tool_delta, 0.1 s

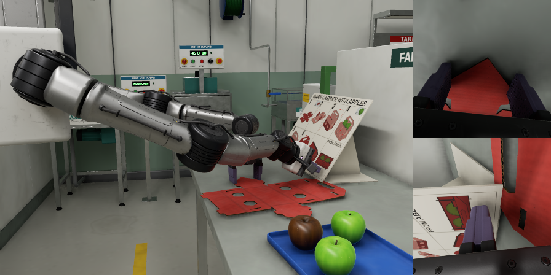R 342 310 1118, 79 52 33, -48 86 -21, 0. L 123 345 1141, 0 100 0, 94 0 33, 78. Base. Camera 1209, 0 18 98, 100 2 0

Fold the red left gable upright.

R501500511500500500500 L501498501500500499497 B500500500
